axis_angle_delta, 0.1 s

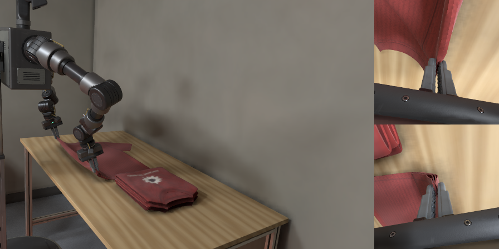R 292 -346 67, 30 -1 -95, -95 1 -30, 6. L 296 280 66, 31 1 -95, -95 0 -31, 6. Base. Camera -320 -1766 665, 62 75 -22, 78 -61 10

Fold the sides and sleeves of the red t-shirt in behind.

right position: -1.6 0.0 -1.7; rotation: 0.75 -0.65 -0.13 0.1; gripper: 0.7
left position: -1.6 0.0 -1.6; rotation: -0.85 -0.40 -0.35 0.2; gripper: 0.7
base: 0.0 0.0 0.0
